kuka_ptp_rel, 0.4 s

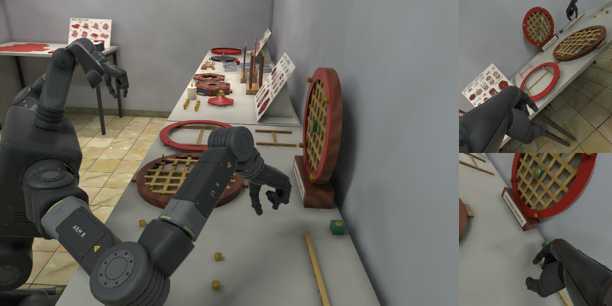R joints 105 75 -55 107 77 -83 29, 564 -391 88, 5 0 -100, 100 0 5, 17, tips 15 25 125, 15 69 126, 7 44 74, -10 40 66, -21 39 60. L joints 126 100 -64 99 122 -91 -30, 399 474 154, 13 -11 -99, -76 63 -17, 15, tips 15 -26 124, 15 -69 125, 6 -43 74, -10 -40 66, -22 -39 59. Torso joints 70. Base. Camera 152 -955 547, 43 80 -42, 89 -46 4

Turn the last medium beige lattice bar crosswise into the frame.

R: PTP_REL {A1 0.91, A2 -0.44, A3 -1.70, A4 -12.66, A5 -8.79, A6 -1.31, A7 3.97}
R: GRIP(17.1)
L: PTP_REL {A1 0.08, A2 -0.05, A3 0.13, A4 -0.05, A5 0.00, A6 -0.13, A7 0.07}
